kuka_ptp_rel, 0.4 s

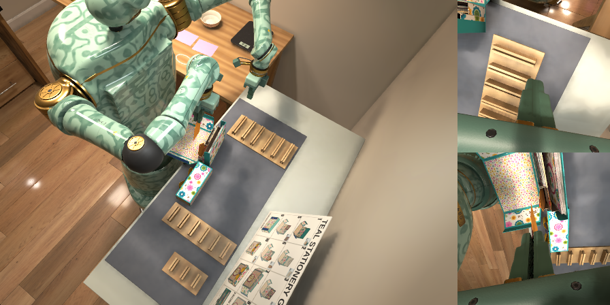R joints 108 6 -88 109 -116 119 143, 328 18 1077, -2 -13 -99, 98 17 -4, 3. L joints 118 68 -122 123 119 -81 80, 388 282 977, -1 -17 -99, -10 98 -17, 0. Torso joints 338. Base. Camera 667 -402 1875, -20 41 -89, 83 55 7

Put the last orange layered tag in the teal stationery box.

R: PTP_REL {A1 -5.69, A2 0.27, A3 -4.53, A4 1.35, A5 -4.52, A6 -4.54, A7 3.02}
R: GRIP(0.0)
L: PTP_REL {A1 0.02, A2 0.05, A3 0.00, A4 0.05, A5 -0.01, A6 -0.02, A7 0.02}
